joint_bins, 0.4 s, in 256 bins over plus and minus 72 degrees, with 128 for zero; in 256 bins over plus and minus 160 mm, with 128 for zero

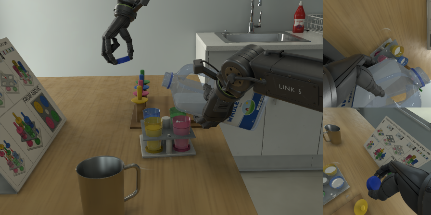R joints 92 55 -120 65 128 -42 -19, 586 -381 211, -23 19 -95, 95 27 -17, 34, tips 12 16 104, 20 63 105, 5 62 105, -9 36 47, -18 35 43. L joints 32 14 -65 91 54 -49 143, 430 -153 144, 3 -99 -12, -14 -12 98, 61, tips 2 -5 105, 19 -77 105, 4 -80 105, -10 -84 102, -23 -87 86. Torso joints 925. Base. Camera 685 610 407, -20 -92 -33, -98 21 -1

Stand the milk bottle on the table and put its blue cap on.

128 128 128 128 128 128 128 61 128 128 128 128 128 128 128 128 128 128 128 128 128 128 128 119 139 130 140 103 145 127 147 128 128 128 128 128 128 128 128 128 128 128 128 128 128 128 129 128 128 128
